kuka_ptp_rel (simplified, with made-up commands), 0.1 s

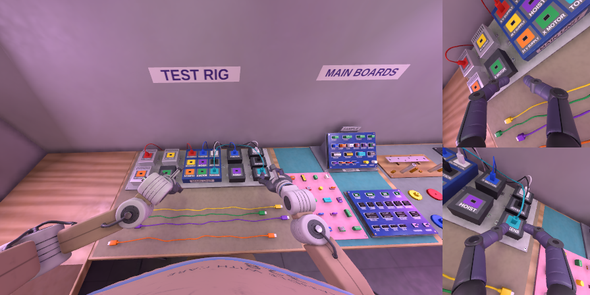R joints -8 9 -23 111 18 -48 71, 448 -205 926, 80 8 -60, 30 -91 29, 24, tips 0 -20 146, 0 20 147. L joints 23 30 -65 113 29 -88 90, 408 210 918, 55 13 -83, -47 -77 -43, 24, tips 0 21 146, 0 -20 147. Torso joints 622. Base. Head 0 48. Camera 93 1 1490, 67 0 -75, 0 -100 0

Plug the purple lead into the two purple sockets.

R: PTP_REL {A1 1.27, A2 0.71, A3 -0.75, A4 0.59, A5 0.40, A6 -3.58, A7 -2.31}
R: GRIP(23.1)
L: PTP_REL {A1 -2.06, A2 0.37, A3 4.35, A4 0.65, A5 -1.35, A6 -2.75, A7 -6.79}
